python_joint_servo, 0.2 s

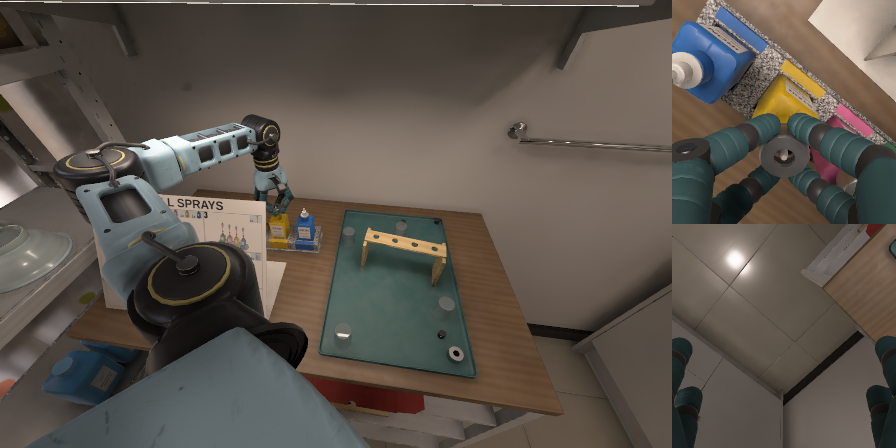R joints 124 31 -109 72 -63 98 128, 536 -188 354, 0 0 -100, 0 100 0, 112, tips 19 -66 131, 19 66 131, -19 66 131, -19 -66 131. L joints 85 109 -92 89 -88 84 158, 287 632 140, 0 0 -100, -100 5 0, 3, tips 19 10 130, 19 -10 130, -19 -10 130, -19 11 130. Torso joints 721. Base. Head 55 43. Camera 101 70 607, 42 60 -68, 82 -58 0
right.servo_j([2.157, 0.537, -1.909, 1.249, -1.094, 1.713, 2.231])
right.gripper.move(0.112)
right.move_thumb(0.019, -0.066, 0.131)
right.move_index(0.019, 0.066, 0.131)
right.move_middle(-0.019, 0.066, 0.131)
right.move_ring(-0.019, -0.066, 0.131)
left.servo_j([1.484, 1.897, -1.598, 1.560, -1.539, 1.464, 2.749])
left.gripper.move(0.003)
left.move_thumb(0.019, 0.010, 0.130)
left.move_index(0.019, -0.010, 0.130)
left.move_middle(-0.019, -0.010, 0.130)
left.move_ring(-0.019, 0.011, 0.130)
torso.move(0.721)
base.move(0.000, 0.000, 0.000)
head.move(0.957, 0.751)

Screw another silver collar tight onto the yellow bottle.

right.servo_j([2.158, 0.539, -1.909, 1.251, -1.094, 1.713, 2.231])
left.servo_j([1.480, 1.898, -1.605, 1.563, -1.537, 1.453, 2.750])
left.gripper.move(0.000)
left.move_thumb(0.018, 0.005, 0.128)
left.move_index(0.020, -0.002, 0.127)
left.move_middle(-0.018, -0.002, 0.127)
left.move_ring(-0.018, 0.001, 0.126)
